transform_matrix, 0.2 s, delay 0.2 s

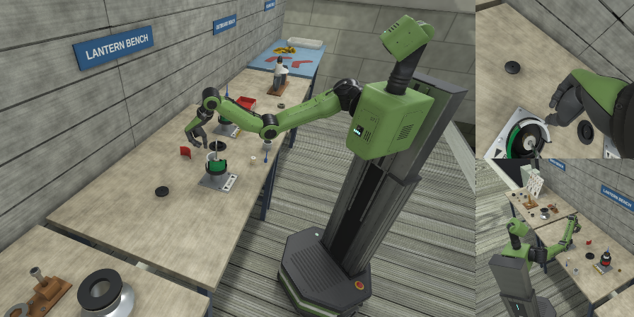R 643 -348 158, -17 19 -97, 68 -69 -25, 12, tips 13 16 125, 20 43 118, 5 42 114, -10 38 59. Base. Camera 910 539 778, -37 -72 -59, -91 42 5
matrix: 0.713 0.681 -0.168 0.643 0.701 -0.687 0.190 -0.348 0.013 -0.253 -0.967 0.158; gripper: 0.012; thumb: 0.013 0.016 0.125; index: 0.020 0.043 0.118; middle: 0.005 0.042 0.114; ring: -0.010 0.038 0.059
base: 0.000 0.000 0.000

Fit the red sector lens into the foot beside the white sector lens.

matrix: 0.848 0.530 -0.001 0.654 0.514 -0.822 0.244 -0.378 0.128 -0.207 -0.970 0.201; gripper: 0.011; thumb: 0.013 0.017 0.125; middle: 0.004 0.042 0.114
